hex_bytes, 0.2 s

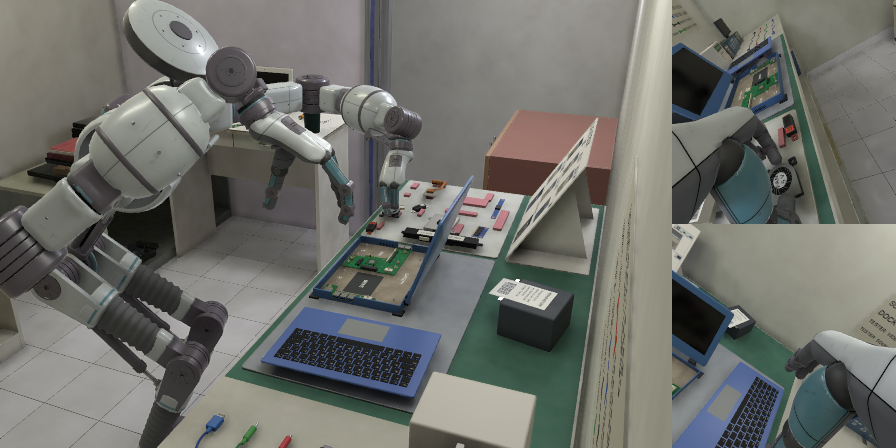R -56 443 1055, 1 100 0, 94 -1 -34, 119, tips 21 -14 152, 30 130 154, 6 130 155. L 141 735 1698, 1 100 0, 18 0 98, 26, tips 24 -26 134, 25 -89 136, 8 -55 83. Base. Camera 754, -1 41 91, 100 1 0

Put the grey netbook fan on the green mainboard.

8008008008008008000008008008008008008008008008008007F977580080080FE828008008008008008008007FF7D8800800800
